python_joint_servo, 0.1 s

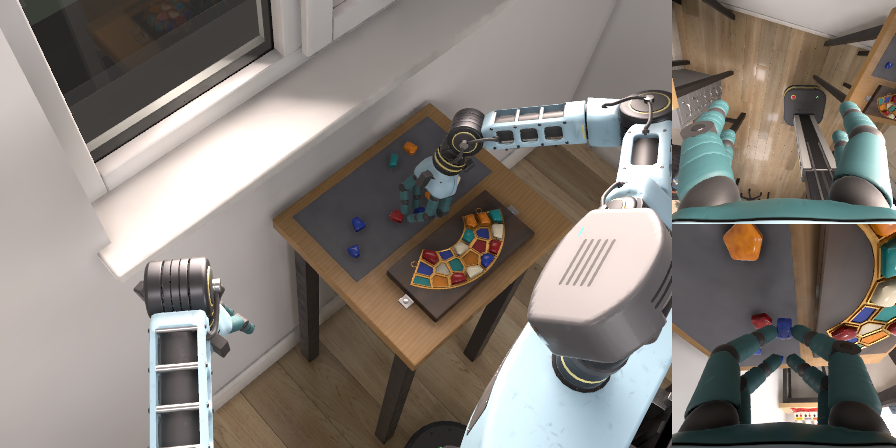R joints 29 77 -56 103 -89 52 37, 425 -321 65, 15 37 -92, -93 36 -1, 13, tips 18 -14 131, 19 15 131, -19 10 130, -19 -10 130. L joints 124 50 -105 101 -67 97 -41, 456 219 390, 0 0 -100, 0 -100 0, 112, tips 19 66 131, 19 -66 131, -19 -66 131, -19 66 131. Torso joints 794. Base. Camera 131 406 1366, 27 -41 -87, -81 -58 2
right.servo_j([0.508, 1.335, -0.976, 1.790, -1.550, 0.902, 0.637])
right.gripper.move(0.013)
right.move_thumb(0.018, -0.014, 0.131)
right.move_index(0.019, 0.015, 0.131)
right.move_middle(-0.019, 0.010, 0.130)
right.move_ring(-0.019, -0.010, 0.130)
left.servo_j([2.160, 0.877, -1.835, 1.756, -1.171, 1.698, -0.715])
left.gripper.move(0.112)
left.move_thumb(0.019, 0.066, 0.131)
left.move_index(0.019, -0.066, 0.131)
left.move_middle(-0.019, -0.066, 0.131)
left.move_ring(-0.019, 0.066, 0.131)
torso.move(0.794)
base.move(0.000, 0.000, 0.000)

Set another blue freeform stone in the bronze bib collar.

right.servo_j([0.399, 1.506, -1.026, 2.054, -1.672, 0.696, 0.918])
right.gripper.move(0.000)
right.move_thumb(0.018, -0.011, 0.130)
right.move_index(0.019, 0.010, 0.129)
right.move_middle(-0.019, 0.011, 0.130)
right.move_ring(-0.019, -0.011, 0.130)
left.servo_j([2.160, 0.877, -1.835, 1.756, -1.172, 1.697, -0.716])
